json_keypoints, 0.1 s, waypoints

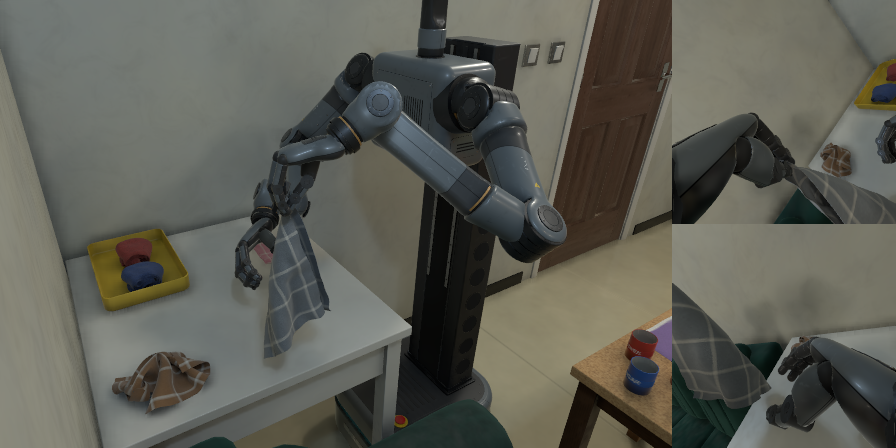R 536 104 915, -8 84 -54, 100 10 0, 47, tips 17 15 124, 26 78 125, 6 79 125, -15 78 121. L 554 245 1134, 33 4 -94, -89 33 -30, 0, tips 14 -41 123, 24 -49 125, 6 -49 126, -13 -48 121. Base. Camera 861 925 1477, -46 -76 -46, -86 51 0
{"right": {"points": [545.4, 3.4, 979.3, 502.8, 100.8, 914.4, 569.2, 107.2, 914.7], "thumb": [16.7, 15.0, 123.6], "index": [26.4, 77.9, 124.7], "middle": [5.6, 78.6, 124.8], "ring": [-15.4, 78.3, 121.4]}, "left": {"points": [513.9, 239.8, 1247.4, 545.1, 248.3, 1131.4, 563.0, 241.7, 1137.5], "thumb": [14.3, -41.4, 123.4], "index": [23.7, -49.5, 124.6], "middle": [5.6, -49.1, 125.8], "ring": [-12.6, -47.9, 121.3]}, "base": [0.0, 0.0, 0.000]}

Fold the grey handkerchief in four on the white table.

{"right": {"points": [544.9, 4.0, 979.3, 502.4, 101.4, 914.4, 568.5, 107.8, 914.7], "thumb": [16.8, 15.0, 123.6], "index": [26.5, 77.5, 124.7], "middle": [5.6, 78.0, 124.8], "ring": [-15.5, 78.5, 121.4]}, "left": {"points": [520.1, 224.8, 1245.9, 550.7, 245.5, 1131.3, 569.2, 240.4, 1137.0], "thumb": [22.8, -79.4, 102.0], "index": [21.8, -25.7, 112.0], "middle": [5.6, -36.3, 118.4], "ring": [-12.6, -48.1, 121.3]}}
